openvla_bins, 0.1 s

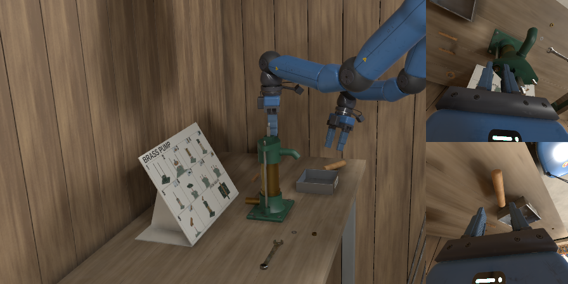R 471 16 2078, -26 96 5, 55 19 -81, 51. L 196 -36 1744, 6 96 28, -15 29 -95, 22. Base. Camera 1497, -6 -96 -27

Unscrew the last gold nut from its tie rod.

128 128 128 128 128 128 140 128 128 128 130 171 141 60 128 128 128
